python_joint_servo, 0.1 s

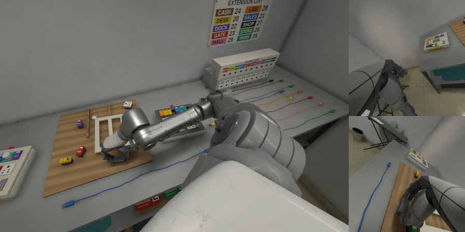R joints 25 58 -53 135 34 -61 34, 482 -169 60, 0 0 -100, 73 68 0, 41, tips 14 22 134, 26 78 135, 7 79 135, -11 44 63. L joints 35 138 -59 133 103 -19 18, 406 562 309, 0 0 -100, -100 0 0, 104, tips 9 10 133, 25 -112 135, 6 -113 135, -11 -113 131. Torso joints 783. Base. Head -52 46. Camera 102 -63 643, 42 -55 -72, -79 -61 0
right.servo_j([0.437, 1.016, -0.924, 2.363, 0.586, -1.071, 0.586])
right.gripper.move(0.041)
right.move_thumb(0.014, 0.022, 0.134)
right.move_index(0.026, 0.078, 0.135)
right.move_middle(0.007, 0.079, 0.135)
right.move_ring(-0.011, 0.044, 0.063)
left.servo_j([0.616, 2.400, -1.037, 2.317, 1.792, -0.337, 0.321])
left.gripper.move(0.104)
left.move_thumb(0.009, 0.010, 0.133)
left.move_index(0.025, -0.112, 0.135)
left.move_middle(0.006, -0.113, 0.135)
left.move_ring(-0.011, -0.113, 0.131)
torso.move(0.783)
base.move(0.000, 0.000, 0.000)
head.move(-0.916, 0.801)

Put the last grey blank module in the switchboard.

right.servo_j([0.497, 1.085, -0.907, 2.396, 0.730, -1.035, 0.511])
right.gripper.move(0.026)
right.move_thumb(0.014, 0.033, 0.132)
right.move_index(0.025, 0.073, 0.134)
right.move_middle(0.007, 0.073, 0.134)
right.move_ring(-0.011, 0.045, 0.061)
head.move(-0.914, 0.801)
